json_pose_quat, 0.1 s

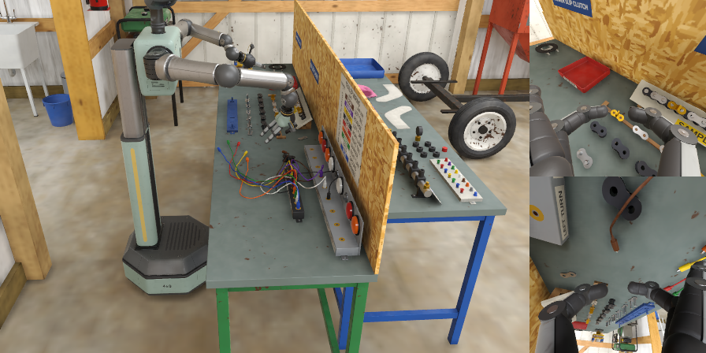R 628 -203 108, -7 40 -91, -92 -38 -10, 25, tips 0 -22 129, 23 101 131, 0 21 131, -23 102 129. L 562 516 227, 73 50 -47, 57 -82 1, 25, tips 0 23 129, 23 -102 129, 0 -20 131, -23 -103 129. Base. Camera 419 -2284 1057, 5 87 -49, 100 -6 0
{"right": {"position": [0.628, -0.203, 0.108], "rotation": [0.151, -0.819, 0.535, 0.141], "gripper": 0.025, "thumb": [0.000, -0.022, 0.129], "index": [0.023, 0.101, 0.131], "middle": [0.000, 0.021, 0.131], "ring": [-0.023, 0.102, 0.129]}, "left": {"position": [0.562, 0.516, 0.227], "rotation": [0.149, -0.817, -0.258, -0.493], "gripper": 0.025, "thumb": [0.000, 0.023, 0.129], "index": [0.023, -0.102, 0.129], "middle": [0.000, -0.020, 0.131], "ring": [-0.023, -0.103, 0.129]}, "base": [0.000, 0.000, 0.000]}

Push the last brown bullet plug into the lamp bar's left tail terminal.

{"right": {"position": [0.635, -0.202, 0.101], "rotation": [0.138, -0.773, 0.595, 0.172], "index": [0.023, 0.103, 0.129], "ring": [-0.023, 0.103, 0.129]}, "left": {"rotation": [0.149, -0.817, -0.257, -0.494], "middle": [0.000, -0.020, 0.130]}}
